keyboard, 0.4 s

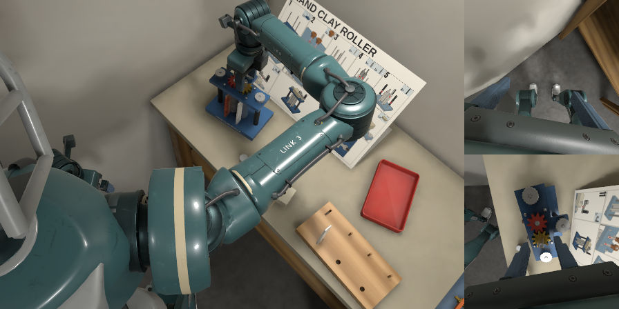R 58 794 610, 0 100 0, 59 0 81, 44. L -349 959 378, 2 99 17, 99 1 -13, 110. Base. Camera 981, 3 89 45, 100 -3 0

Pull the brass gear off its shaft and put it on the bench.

R> f22
